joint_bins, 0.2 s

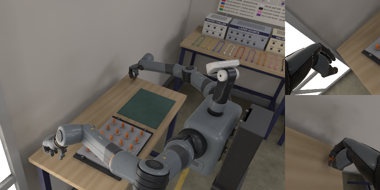R joints 68 52 -74 43 80 -43 21, 774 -456 41, 0 -1 -100, 98 -19 0, 8, tips 17 34 124, 25 60 125, 6 58 125, -13 40 67. L joints 50 119 -57 120 94 -41 26, 522 456 187, 0 0 -100, -100 0 0, 23, tips 17 -27 124, 25 -66 125, 6 -66 124, -13 -40 66. Torso joints 636. Base. Camera -109 901 1043, 41 -71 -58, -82 -56 10

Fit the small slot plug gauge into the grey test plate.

128 128 128 128 128 128 128 0 128 127 128 127 125 128 128 129 128 128 128 128 128 128 128 128 128 128 128 60 128 128 128 128 128 128 128 128 128 128 128 128 128 128 128 128
